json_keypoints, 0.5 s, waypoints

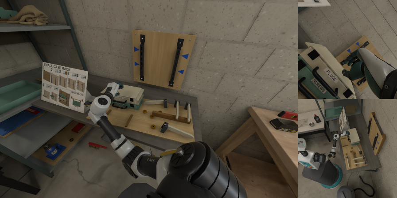R 587 -395 169, 24 -73 -64, 53 -46 71, 20, tips 15 29 124, 21 64 125, 4 64 125, -12 65 122, -27 67 109. Base. Head -51 36. Camera 84 -71 558, 46 -63 -62, -78 -63 6
{"arm": {"points": [558.1, -308.1, 246.4, 576.3, -385.9, 154.7, 597.4, -404.4, 183.3], "thumb": [14.7, 29.1, 124.2], "index": [21.0, 64.0, 125.4], "middle": [4.3, 64.5, 124.9], "ring": [-12.4, 64.6, 121.6], "little": [-27.1, 67.3, 109.2]}, "base": [0.0, 0.0, 0.000], "head": [-0.895, 0.620]}

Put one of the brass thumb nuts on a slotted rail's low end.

{"arm": {"points": [543.0, -275.0, 215.2, 572.7, -339.2, 116.2, 585.0, -364.9, 144.7], "thumb": [14.5, 28.9, 124.2], "index": [20.7, 64.4, 124.7], "middle": [4.3, 64.5, 124.8], "ring": [-12.4, 64.8, 121.5], "little": [-27.2, 67.1, 109.2]}, "base": [0.1, 0.0, 0.000], "head": [-0.894, 0.620]}
